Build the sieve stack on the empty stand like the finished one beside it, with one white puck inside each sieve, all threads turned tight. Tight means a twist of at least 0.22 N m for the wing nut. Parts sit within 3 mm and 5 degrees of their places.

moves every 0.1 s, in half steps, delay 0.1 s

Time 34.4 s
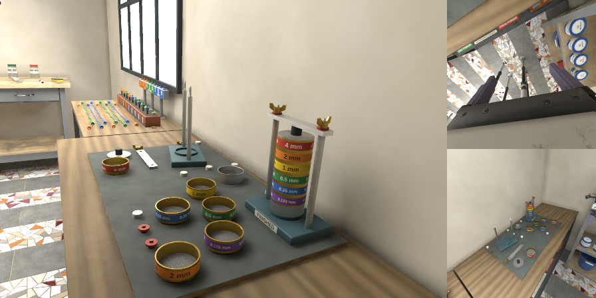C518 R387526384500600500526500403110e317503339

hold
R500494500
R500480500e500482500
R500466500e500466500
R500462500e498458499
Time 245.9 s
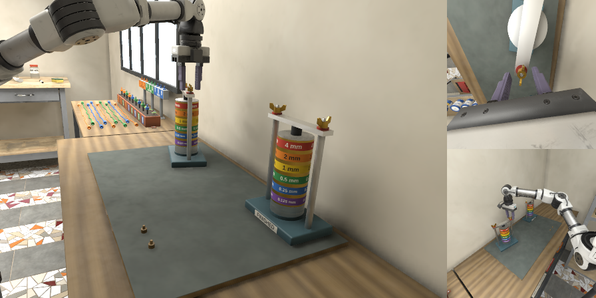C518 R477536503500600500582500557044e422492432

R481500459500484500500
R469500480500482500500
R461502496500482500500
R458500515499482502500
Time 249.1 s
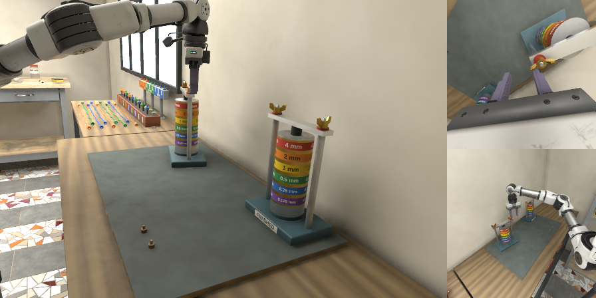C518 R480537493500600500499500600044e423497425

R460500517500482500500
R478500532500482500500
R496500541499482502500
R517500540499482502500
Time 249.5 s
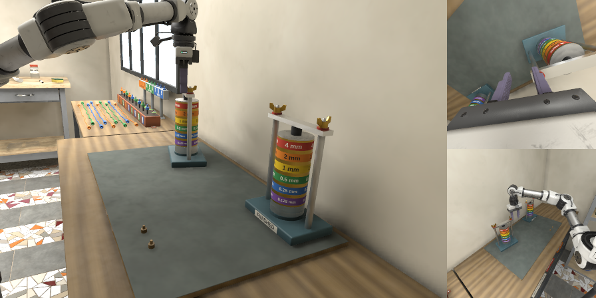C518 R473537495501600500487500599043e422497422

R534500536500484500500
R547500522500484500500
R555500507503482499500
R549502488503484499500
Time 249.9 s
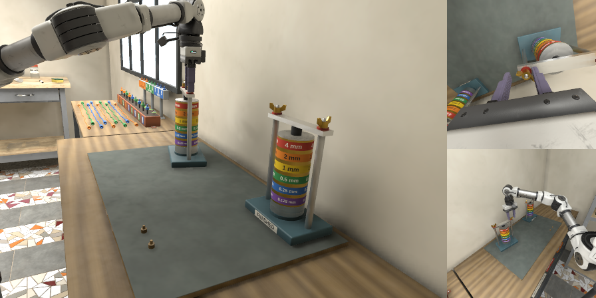C518 R477536501500600499476501597044e425498432

R534502472501484498500
R511500464500484500500
R494500459498484499500
R472500464498484499500
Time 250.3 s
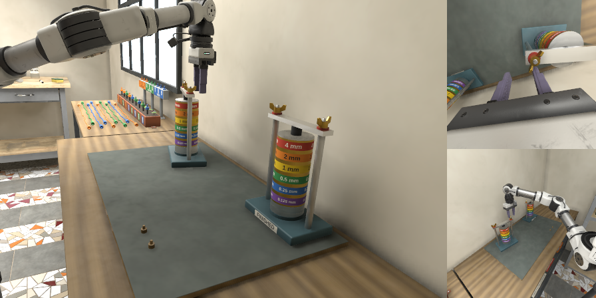C518 R485537497500600500463499593044e425499433

R460500475500482500500
R455500494500482500500
R459500513500482500500
R476500532500482500500
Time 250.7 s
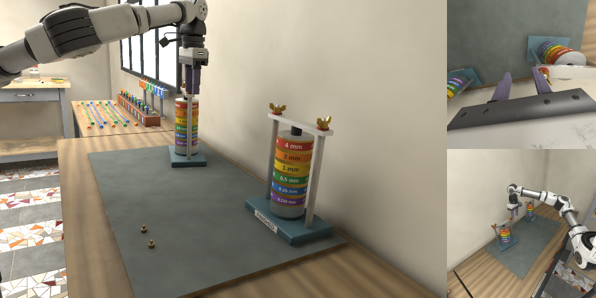C518 R479537492500600500453500588043e423499424

R493500542499484502500
R513500545499490502500
R525500543500496500487
R514500531
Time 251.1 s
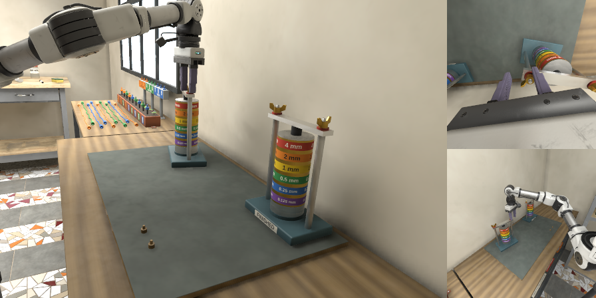C518 R476537499500600499443500582043e424499429

R495500515
R488500504
R494498500
hold
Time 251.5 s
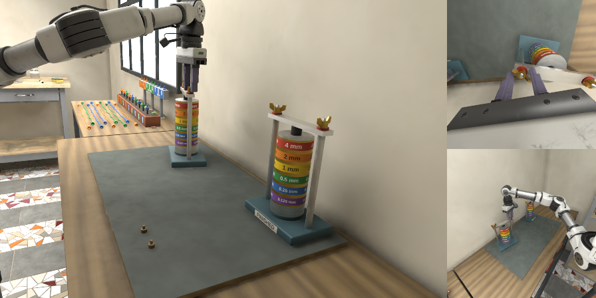C518 R477537503500600500443500582030e425499432

R500500500500500500470
R500500500
hold
R500500500
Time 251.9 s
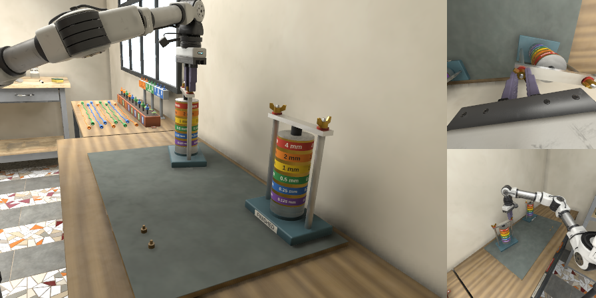C518 R477537503500600500443500582016e425499432

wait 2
R500500500500528500500
R500500500500558500500
R500500500502572501500e500498500
R500500500502574501500
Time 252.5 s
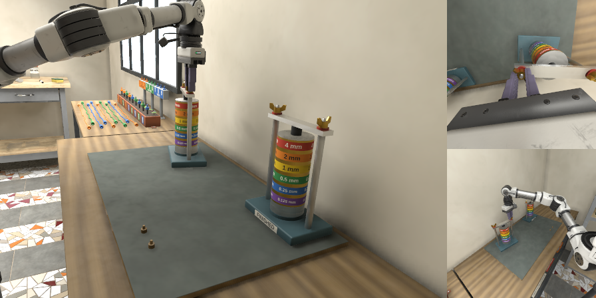C518 R477537503500600500459500591016e425498432

R500500500500574500500
R500500500500572500500
R500500500500572500500
R500500500500572500500
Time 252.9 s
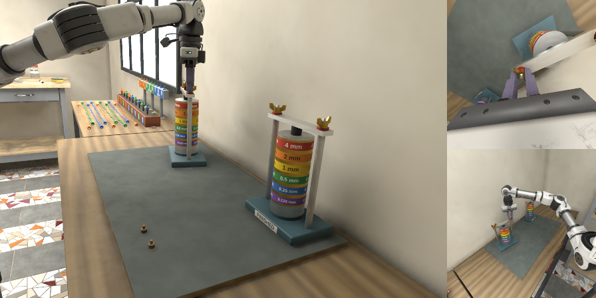C518 R477537503500600500504500600016e424497432

R500500500500570500500
R500500500500566500500
R500500500500564500500
R500500500500560500500
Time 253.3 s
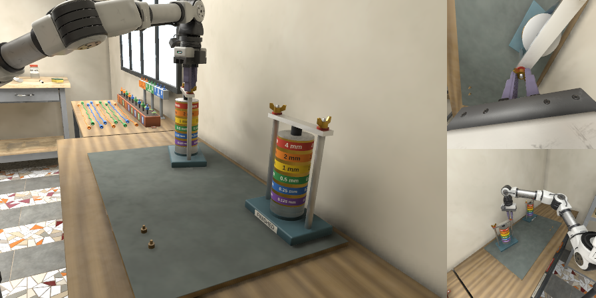C518 R477537503500600500551500586016e423494432

R500500500500540500500
hold
hold
hold
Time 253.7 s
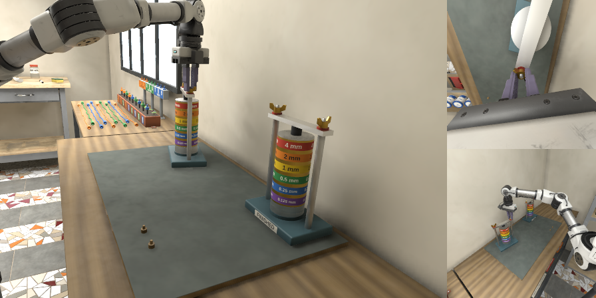C518 R477537503500600500577500564016e423493433

R500500500500502500530
hold
hold
hold
hold
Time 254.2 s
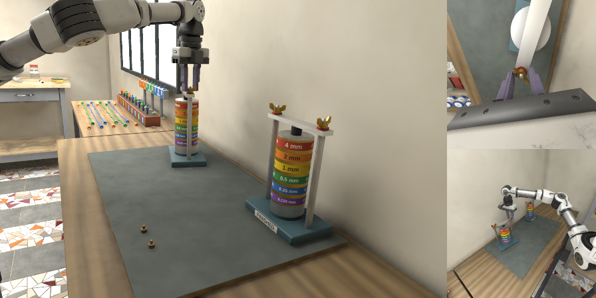C518 R477537503500600500577500564037e423493433

hold
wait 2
R498486499
R491470497500500500504
R471450485
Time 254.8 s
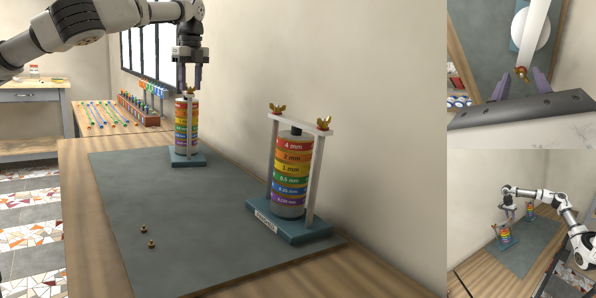C518 R477535503500600500577500564046e423492433

R446442472500500500508e476472459
R425448460e478490439
R415460454500500500504e473496428
R411472451e465492428
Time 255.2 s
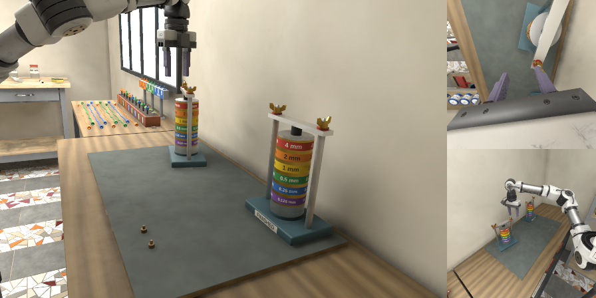C518 R467526499501600500577500564054e418488425

R415474454
R434480465
R457488478
R478496490
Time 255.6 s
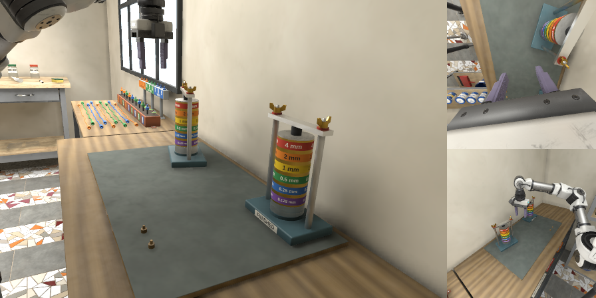C518 R450520489501600500577499564058e411486412

R492500497499500502503
R498500499
hold
hold
R500500500502500501503
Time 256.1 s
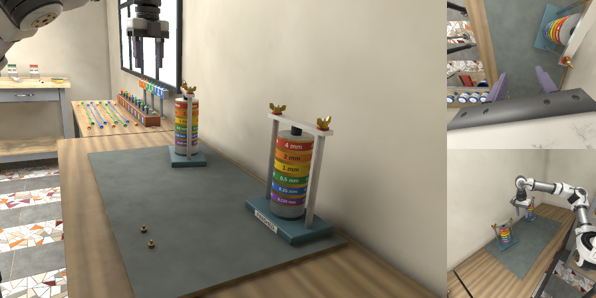C518 R448519489500600500577500564058e410485411

R500500500500500500503
R500500500500500500503
hold
hold
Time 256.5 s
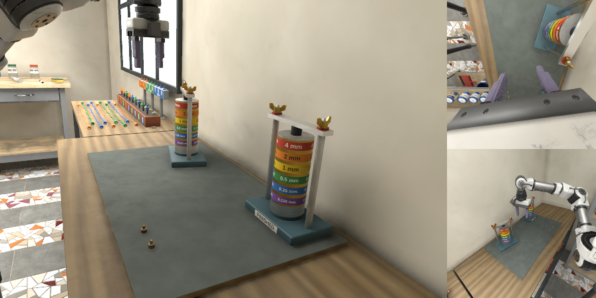C518 R448519489500600500577500564061e410485411

hold
hold
hold
hold
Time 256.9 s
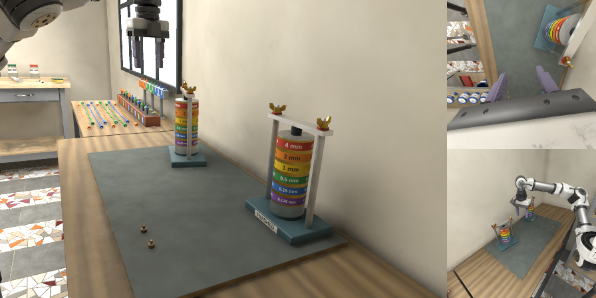C518 R448519489500600500577500564061e410485411

hold
hold
hold
hold
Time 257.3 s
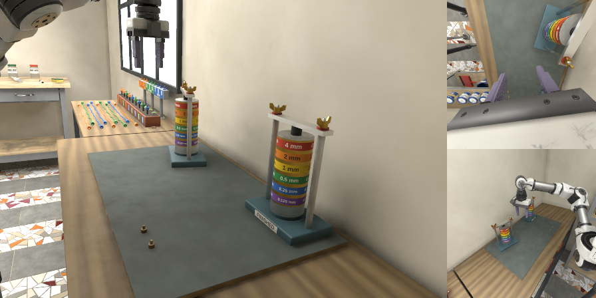C518 R448519489500600500577500564061e410485411

done
